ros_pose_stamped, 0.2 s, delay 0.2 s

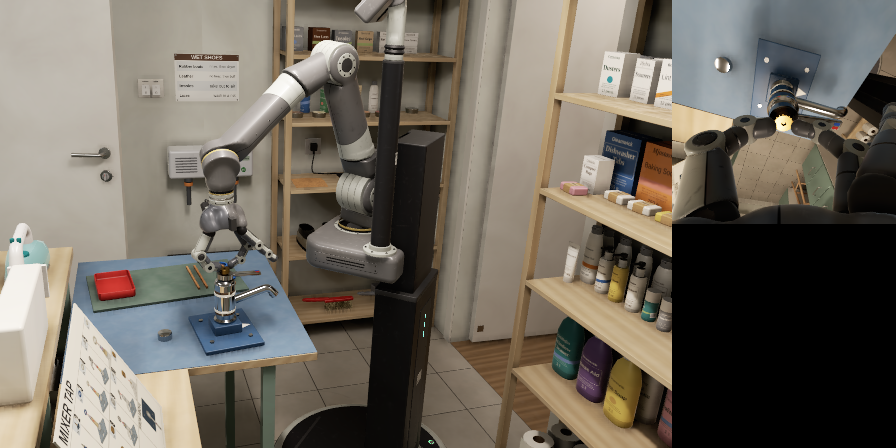R 265 400 185, -2 -3 -100, -52 -85 3, 17, tips 0 -22 158, 30 125 157, 0 19 161, -30 124 158. Base. Camera -563 1661 834, 37 -87 -33, -91 -40 5
pose: {position: {x: 0.2652, y: 0.3996, z: 0.1852}, orientation: {x: 0.962, y: -0.272, z: -0.005, w: 0.016}}
gripper: {position: 0.0173}
thumb: {thumb_x: 0.0000, thumb_y: -0.0217, thumb_z: 0.1584}
index: {index_x: 0.0303, index_y: 0.1245, index_z: 0.1569}
middle: {middle_x: 0.0000, middle_y: 0.0188, middle_z: 0.1606}
ring: {ring_x: -0.0303, ring_y: 0.1240, ring_z: 0.1577}
base: {forward: 0.0000, left: 0.0000, turn_left: 0.000}

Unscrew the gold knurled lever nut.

pose: {position: {x: 0.2658, y: 0.3993, z: 0.1842}, orientation: {x: 0.998, y: -0.064, z: -0.002, w: 0.017}}
gripper: {position: 0.0024}
thumb: {thumb_x: 0.0000, thumb_y: -0.0152, thumb_z: 0.1539}
index: {index_x: 0.0303, index_y: 0.1147, index_z: 0.1647}
middle: {middle_x: 0.0000, middle_y: 0.0056, middle_z: 0.1533}
ring: {ring_x: -0.0303, ring_y: 0.1145, ring_z: 0.1660}
base: {forward: -0.0001, left: 0.0000, turn_left: 0.000}
